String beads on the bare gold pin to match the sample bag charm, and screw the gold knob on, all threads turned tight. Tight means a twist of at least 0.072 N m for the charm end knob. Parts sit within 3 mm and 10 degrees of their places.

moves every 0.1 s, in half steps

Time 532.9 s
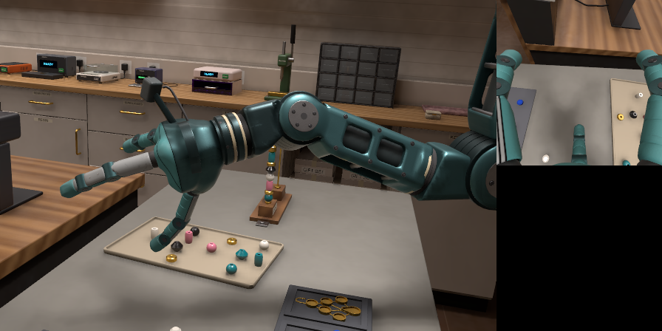C516 R462553406422556529551528581148t500416653i573542653m427542653e581539409

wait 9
R501498502
R505492504497500495500t500506500i495497500m505497500
R513486511493502488500t500512500i490494500m510494500
R527476524489504481500t500511500i490494500m510494500
R538468536486506476500t500509500i491495500m509495500
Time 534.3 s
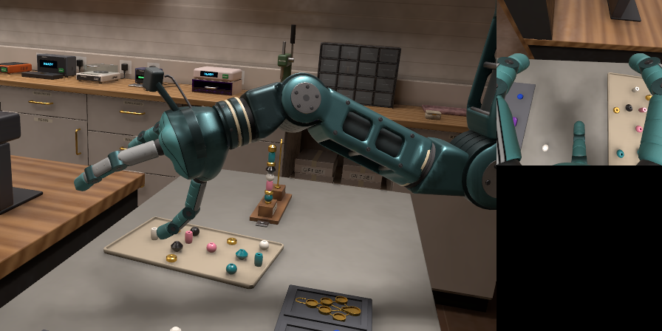C516 R466551409428564527554528579130t500426653i564537653m436537653e580538409

R549470541485506474500t500506500i491495500m509495500
R557474548485506474500t500505500i491495500m509495500
R563476554486504476500t500505500i491495500m509495500
R567476558487504477500t500507500i491495500m509495500
R570478559487506477500t500508500i491495500m509495500
